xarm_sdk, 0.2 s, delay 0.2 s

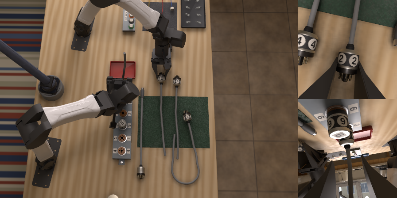R 303 9 901, -7 76 -64, -99 -10 -1, 44. L 440 135 820, 8 -49 -87, -98 -18 0, 30. Camera 523 -541 2390, -7 34 -94, 98 19 0
right.set_servo_cartesian([303.0, 9.2, 900.9, -178.9, 50.1, -83.3])
right.set_gripper_position(499)
left.set_servo_cartesian([440.4, 134.5, 819.7, 179.8, -29.6, -79.8])
left.set_gripper_position(344)

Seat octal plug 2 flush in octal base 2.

right.set_servo_cartesian([302.0, 6.4, 900.8, -182.8, 49.0, -90.8])
right.set_gripper_position(498)
left.set_servo_cartesian([438.4, 132.2, 827.6, 179.2, -31.4, -79.6])
left.set_gripper_position(231)
